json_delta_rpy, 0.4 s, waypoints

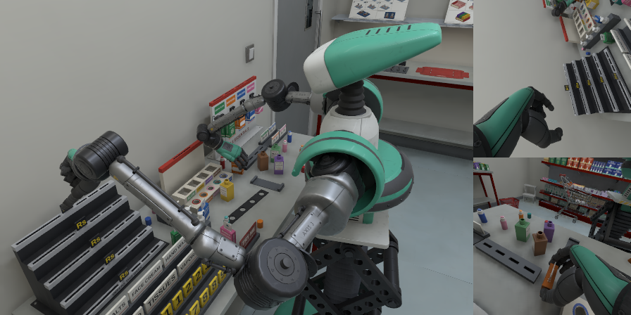R 462 -350 881, -3 -43 -90, -100 5 1, 48, tips 15 14 124, 21 77 125, 4 77 125, -12 73 122, -28 75 109. L 536 452 1250, 64 27 -72, -38 92 1, 24, tips 15 -20 124, 15 -74 126, 6 -43 74, -10 -40 66, -22 -39 59. Base. Camera 12 887 1675, 30 -81 -51, -94 -33 -3

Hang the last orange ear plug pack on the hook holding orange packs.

{"right": {"position": {"x": 0.3, "y": 0.2, "z": 7.6}, "grip": 0.34, "thumb": {"thumb_x": 0.0, "thumb_y": 12.0, "thumb_z": -2.0}, "index": {"index_x": 0.0, "index_y": -7.0, "index_z": -1.0}, "middle": {"middle_x": 0.0, "middle_y": -6.0, "middle_z": -1.0}, "ring": {"ring_x": 0.0, "ring_y": -3.0, "ring_z": 0.0}, "little": {"little_x": 0.0, "little_y": -3.0, "little_z": 0.0}}, "left": {"position": {"x": -0.2, "y": 0.0, "z": 0.1}, "thumb": {"thumb_x": 0.1, "thumb_y": 0.1, "thumb_z": 0.0}, "index": {"index_x": 0.4, "index_y": 0.2, "index_z": -0.8}, "middle": {"middle_x": 0.0, "middle_y": -0.6, "middle_z": -0.3}, "ring": {"ring_x": -0.1, "ring_y": -0.3, "ring_z": -0.6}, "little": {"little_x": 0.2, "little_y": 0.1, "little_z": 0.0}}, "base": {"forward": 0.1, "left": 0.1, "turn_left": 0.0}}
